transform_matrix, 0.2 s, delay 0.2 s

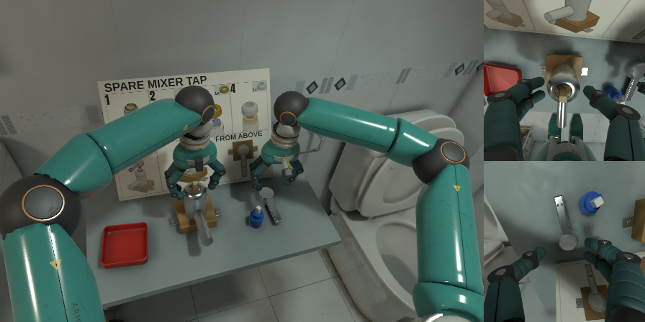R 559 -171 922, 1 0 -100, 17 99 0, 59, tips 0 -38 145, 12 38 147, -12 37 146. L 560 29 960, 0 0 -100, -1 -100 0, 59, tips 0 38 145, 12 -38 146, -12 -38 146. Camera 77 139 1583, 63 -28 -73, -32 -94 9
right matrix: -0.986 0.169 0.007 0.559 0.169 0.986 -0.003 -0.171 -0.007 -0.002 -1.000 0.922; gripper: 0.059; thumb: 0.000 -0.038 0.145; index: 0.012 0.038 0.147; middle: -0.012 0.037 0.146
left matrix: 1.000 -0.014 -0.002 0.560 -0.014 -1.000 0.001 0.029 -0.002 -0.001 -1.000 0.960; gripper: 0.059; thumb: 0.000 0.038 0.145; index: 0.012 -0.038 0.146; middle: -0.012 -0.038 0.146

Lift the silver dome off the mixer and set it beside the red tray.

right matrix: -0.890 0.456 -0.001 0.542 0.456 0.890 -0.004 -0.180 -0.001 -0.004 -1.000 0.980; gripper: 0.060; thumb: 0.000 -0.039 0.145; index: 0.012 0.038 0.146; middle: -0.012 0.038 0.146
left matrix: 1.000 -0.014 -0.001 0.560 -0.014 -1.000 0.000 0.030 -0.001 0.000 -1.000 0.950; gripper: 0.033; thumb: 0.000 0.033 0.146; index: 0.012 -0.032 0.146; middle: -0.012 -0.032 0.146
